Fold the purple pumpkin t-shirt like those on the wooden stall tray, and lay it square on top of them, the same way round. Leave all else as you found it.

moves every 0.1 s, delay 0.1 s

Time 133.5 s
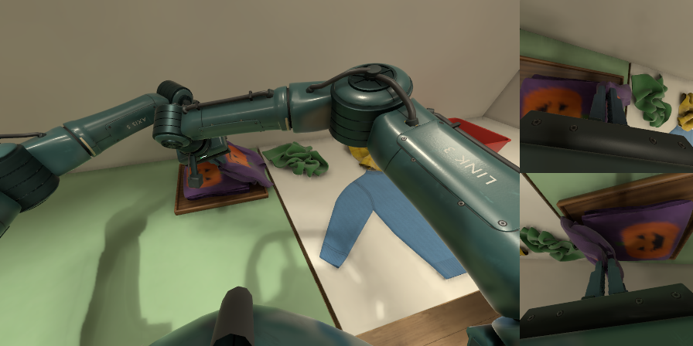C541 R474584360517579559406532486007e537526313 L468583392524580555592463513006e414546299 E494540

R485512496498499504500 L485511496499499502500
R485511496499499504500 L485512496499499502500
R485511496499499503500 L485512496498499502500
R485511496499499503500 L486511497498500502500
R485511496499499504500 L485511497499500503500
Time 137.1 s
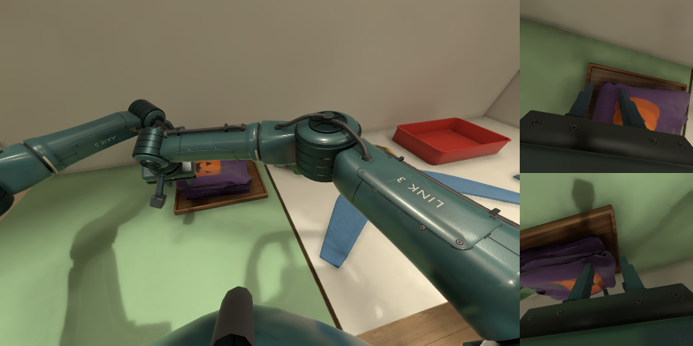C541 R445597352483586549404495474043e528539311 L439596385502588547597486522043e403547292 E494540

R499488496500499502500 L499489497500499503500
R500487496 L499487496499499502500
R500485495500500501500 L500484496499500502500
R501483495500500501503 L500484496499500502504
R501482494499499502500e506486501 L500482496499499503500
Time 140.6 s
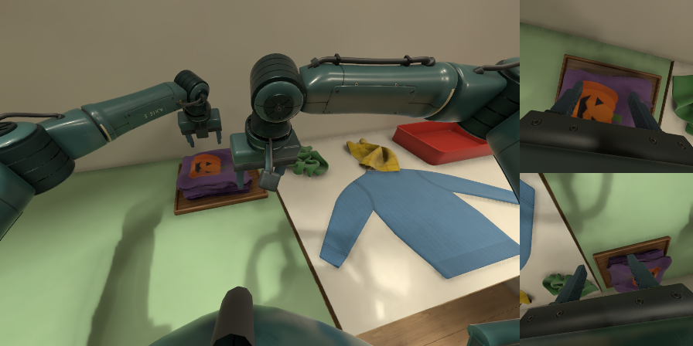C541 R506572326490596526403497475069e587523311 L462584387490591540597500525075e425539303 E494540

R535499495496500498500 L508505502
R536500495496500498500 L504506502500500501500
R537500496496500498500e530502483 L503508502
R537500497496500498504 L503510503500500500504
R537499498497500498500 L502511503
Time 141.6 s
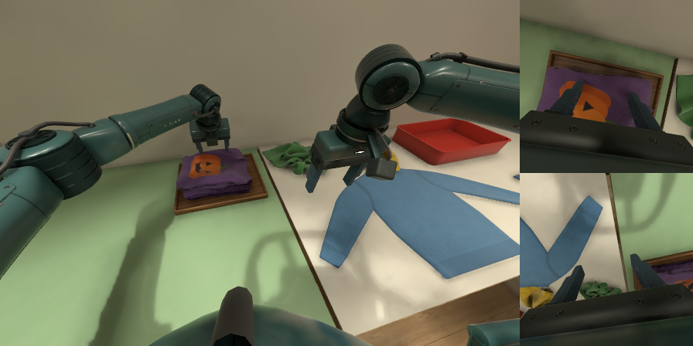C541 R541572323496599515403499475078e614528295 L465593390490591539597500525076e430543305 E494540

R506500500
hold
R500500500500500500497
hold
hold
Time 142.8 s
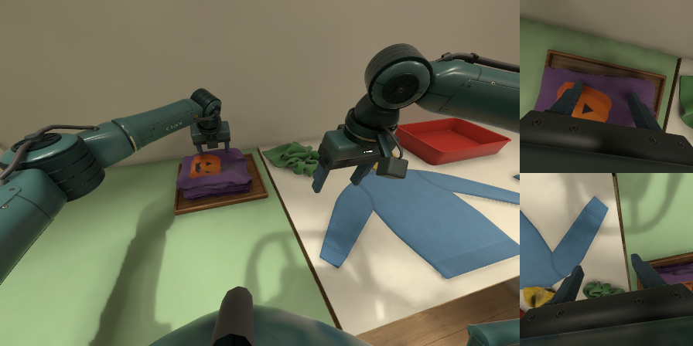C541 R544572323496599514403500475080e617529293 L465596390490591539597500525076e431544305 E494540

L499505500
L499506501
L500506501
L501506500
L500506500
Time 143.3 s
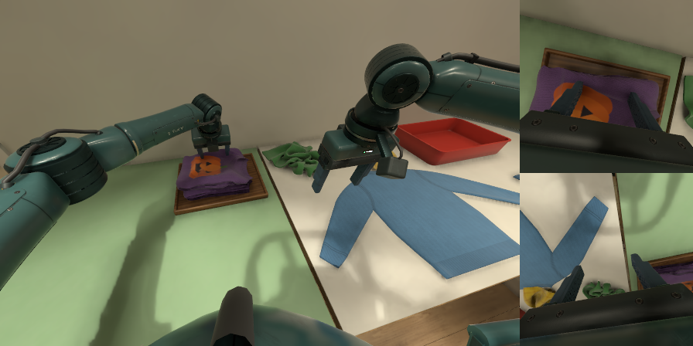C541 R544572323496599514403500475080e617529293 L465599390490591539597500525076e431546305 E494540

L500506500
L500505500
L500505500
L500506501
L500507501
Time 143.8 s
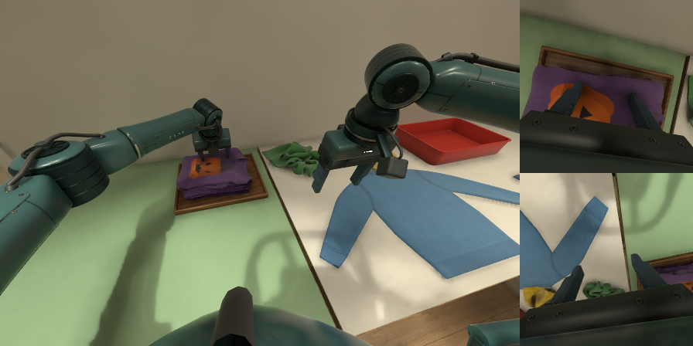C541 R544572323496599514403500475080e617529293 L465601391490591540597500525076e432547305 E494540

L500508500500500500500
L500500500
hold
hold
hold
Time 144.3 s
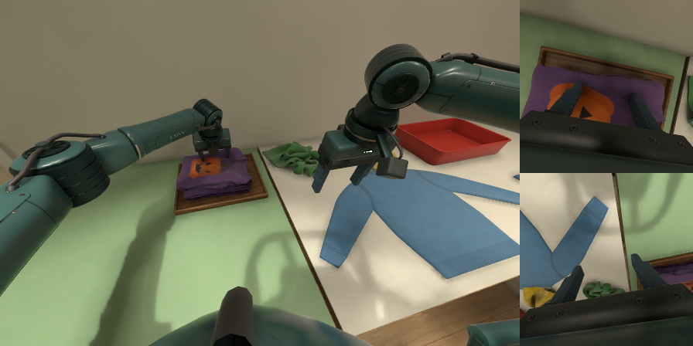C541 R544572323496599514403500475080e617529293 L465601391490591540597500525076e432547305 E494540

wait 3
L500497499
L500494499
L500491500
L500489500
L500488500
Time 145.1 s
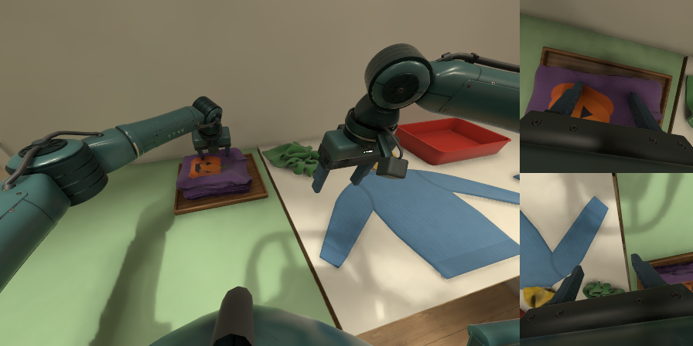C541 R544572323496599514403500475080e617529293 L465599390490591539597500525076e431546305 E494540

L500489500
L500489499
L500487499
L500486498
L500486497
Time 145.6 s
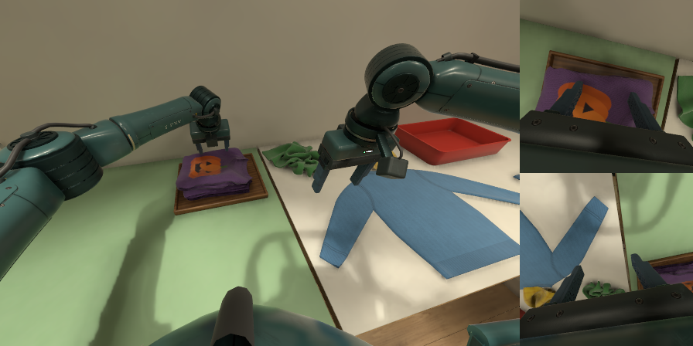C541 R544572323496599514403500475080e617529293 L465592390490591540597500525076e430542305 E494540

L501486496
L502486496
L501491498
hold
L500500500
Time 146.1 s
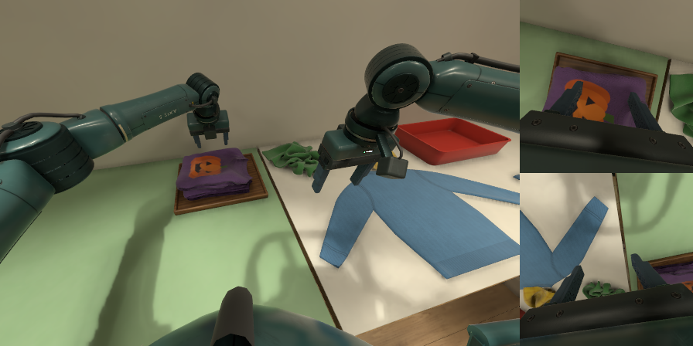C541 R544572323496599514403500475080e617529293 L465586388490591540597500525076e429540304 E494540

hold
L500500499
L502500493499499499500
L504501487498499499500
L505501481497500499500
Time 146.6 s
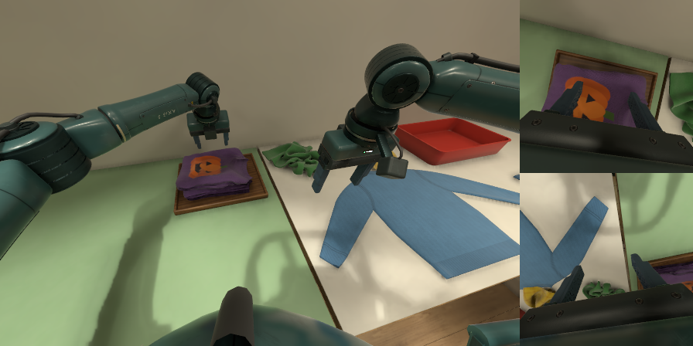C541 R544572323496599514403500475080e617529293 L466586385490592538597500525076e427540304 E494540

L507502477496500499500
L507502476496500499500
L507503478496500499500
L506504480495500499500
L505505482495500499500
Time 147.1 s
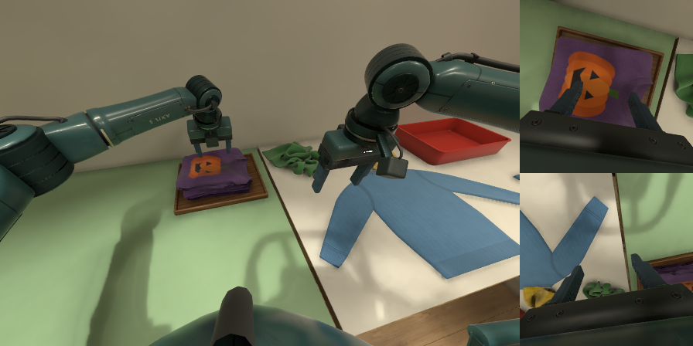C541 R544572323496599514403500475080e617529293 L470587374492594532597500525076e422540302 E494540

L504505484496500499500
L504505486496500499500
L503507489496500499500
L503509491496500499500
L502512492496500499500
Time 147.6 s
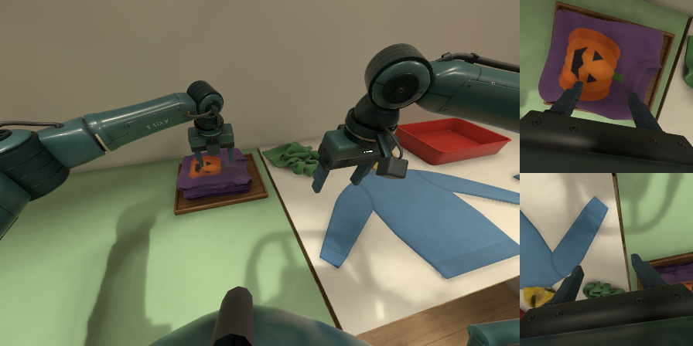C541 R544572323496599514403500475080e617529293 L471590367493597525597500525076e420542302 E494540

L502514493496500499500
L501513496497500499500
L501511498498500499500
hold
L500502499
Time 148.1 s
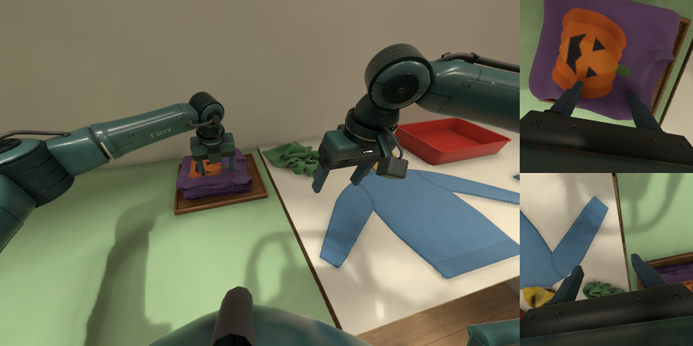C541 R544572323496599514403500475080e617529293 L472596364495598520597500525076e420545302 E494540

L500500500
hold
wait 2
L500502500
L500505500
L500506500
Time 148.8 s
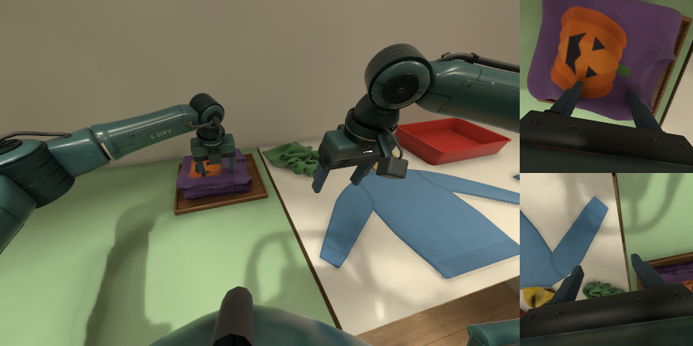C541 R544572323496599514403500475080e617529293 L472597364495598520597500525076e420545302 E494540

L500506500
L500506500
L499506500
L499506500
L500506500
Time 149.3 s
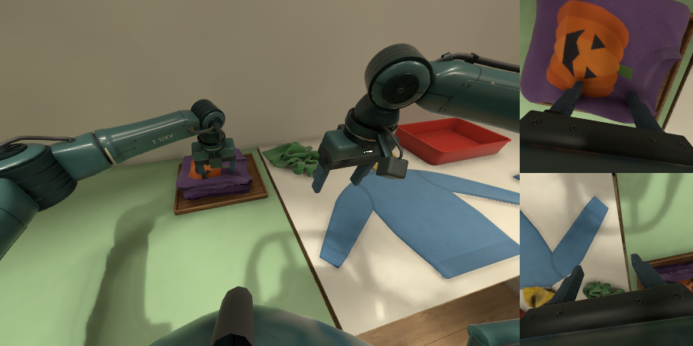C541 R544572323496599514403500475080e617529293 L472600364495598520597500525076e420547301 E494540

L500506500
L500506501
L500507500
L500500500
hold
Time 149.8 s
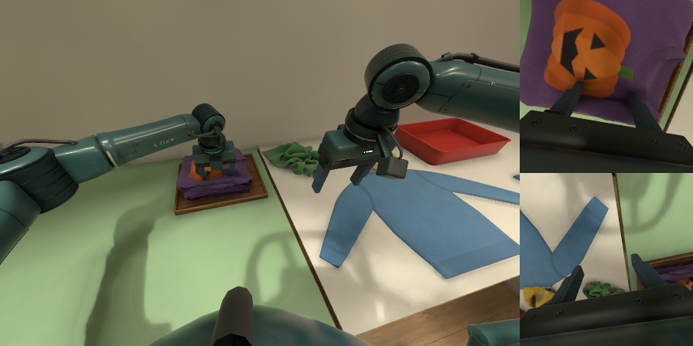C541 R544572323496599514403500475080e617529293 L472601365495598520597499525076e420547302 E494540

hold
hold
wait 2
L500498500
L500494500
L500489500
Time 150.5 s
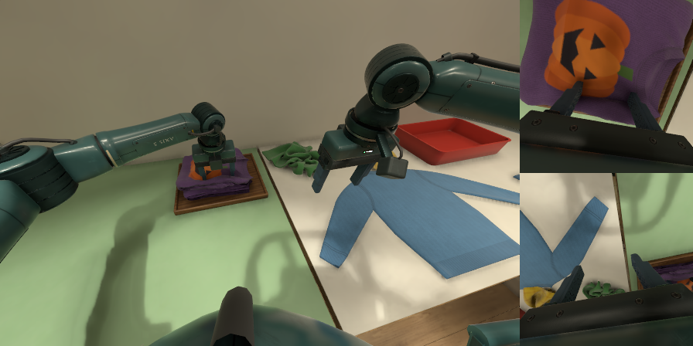C541 R544572323496599514403500475080e617529293 L472601365495598520597500525076e420547301 E494540

L500485499500501501500
L500483499
L501483499500500500503
L501482498501500500500
L501481497502500500504
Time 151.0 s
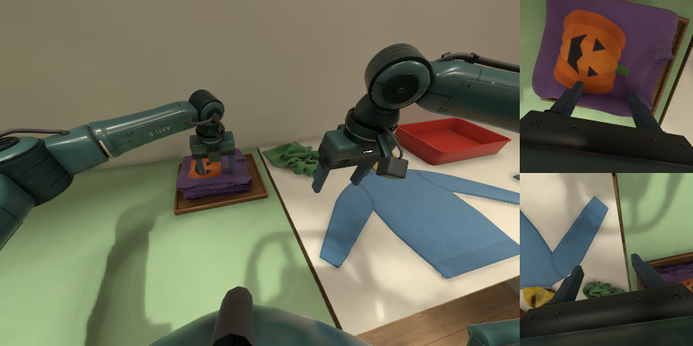C541 R544572323496599514403500475080e617529293 L472592364495598520597500525079e420543301 E494540

L500480497502500501500
L500480496502500501504
L500480494503500501500
L500480494503500500504
L500478493503500501500
